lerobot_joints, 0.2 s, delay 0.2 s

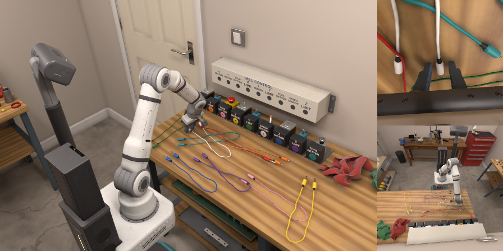R joints -12 30 110 35 39 -100, 557 189 15, 3 37 -93, -100 8 0, 30. Torso joints 382. Base. Camera -434 -910 1110, 54 60 -59, 69 -71 -9
{"j1.pos": -12.1, "j2.pos": 30.1, "j3.pos": 109.5, "j4.pos": 34.7, "j5.pos": 39.2, "j6.pos": -100.3, "grip.pos": 27, "t1.pos": 382.1, "forward.pos": 0.0, "left.pos": 0.0, "turn_left.pos": 0.0}

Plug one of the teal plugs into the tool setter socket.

{"j1.pos": -12.1, "j2.pos": 30.1, "j3.pos": 109.5, "j4.pos": 34.6, "j5.pos": 39.2, "j6.pos": -100.2, "grip.pos": 0, "t1.pos": 382.2, "forward.pos": 0.0, "left.pos": 0.0, "turn_left.pos": 0.0}
